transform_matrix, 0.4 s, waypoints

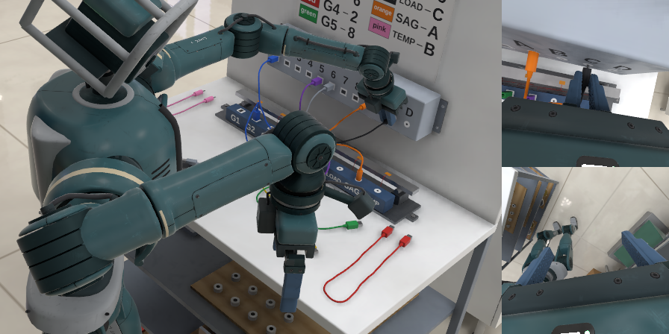R 311 -366 412, 0 0 -100, 0 -100 0, 110. L 657 428 198, 38 33 -86, 67 -74 1, 13. Base. Camera 171 -1109 1090, 9 82 -56, 100 -5 8
right matrix: 1.000 0.001 0.001 0.311 0.001 -1.000 0.000 -0.366 0.001 0.000 -1.000 0.412; gripper: 0.110
left matrix: 0.632 0.674 0.382 0.657 0.587 -0.738 0.332 0.428 0.506 0.014 -0.862 0.198; gripper: 0.013
base: 0.000 0.000 0.000

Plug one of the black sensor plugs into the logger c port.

right matrix: 1.000 0.001 0.000 0.312 0.001 -1.000 0.000 -0.366 0.000 0.000 -1.000 0.412
left matrix: 0.631 0.673 0.386 0.667 0.584 -0.740 0.335 0.438 0.511 0.014 -0.859 0.197; gripper: 0.000
